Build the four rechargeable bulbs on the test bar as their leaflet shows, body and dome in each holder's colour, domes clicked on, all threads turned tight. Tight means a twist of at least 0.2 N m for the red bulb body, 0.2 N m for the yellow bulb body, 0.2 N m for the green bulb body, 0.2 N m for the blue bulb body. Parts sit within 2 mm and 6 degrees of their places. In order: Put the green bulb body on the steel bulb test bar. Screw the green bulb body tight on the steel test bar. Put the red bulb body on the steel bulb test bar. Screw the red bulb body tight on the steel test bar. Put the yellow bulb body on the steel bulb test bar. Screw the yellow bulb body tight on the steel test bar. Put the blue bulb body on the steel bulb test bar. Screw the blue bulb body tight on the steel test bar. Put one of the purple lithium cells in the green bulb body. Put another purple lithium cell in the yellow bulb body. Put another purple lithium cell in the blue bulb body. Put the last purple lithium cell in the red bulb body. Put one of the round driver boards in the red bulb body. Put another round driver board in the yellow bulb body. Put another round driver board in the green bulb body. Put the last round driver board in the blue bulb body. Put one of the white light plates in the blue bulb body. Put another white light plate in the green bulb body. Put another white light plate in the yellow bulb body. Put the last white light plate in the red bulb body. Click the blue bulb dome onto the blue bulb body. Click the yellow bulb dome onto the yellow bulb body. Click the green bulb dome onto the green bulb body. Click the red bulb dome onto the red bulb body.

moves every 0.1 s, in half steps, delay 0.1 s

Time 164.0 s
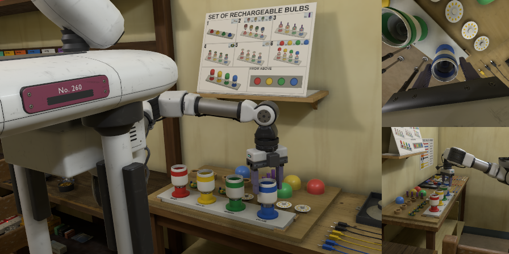C513 R548618517500600500591500541066e462551542

R500500500500432500500
hold
hold
hold
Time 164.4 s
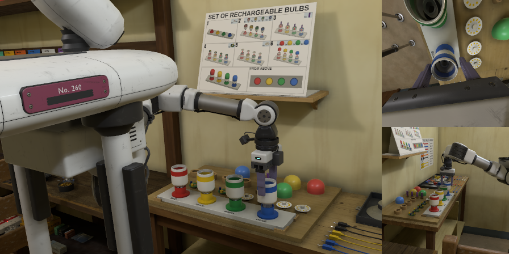C513 R548618517500600500560500580066e463546540

R500500500500500500488
hold
hold
hold
hold
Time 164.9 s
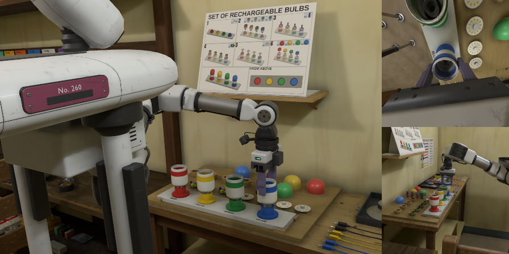C513 R548618517500600500560500580057e463546540

hold
R501500503500524500500
R501500503500568500500
R501500503500602500500e501534513
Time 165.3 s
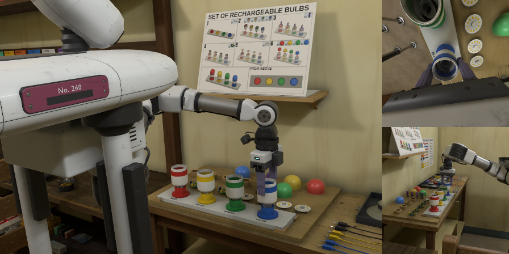C513 R548618517500600500570500572057e463546540

R501502503500614500500
R501502503498614499500
R501502503498614499500
R503502503500614500500
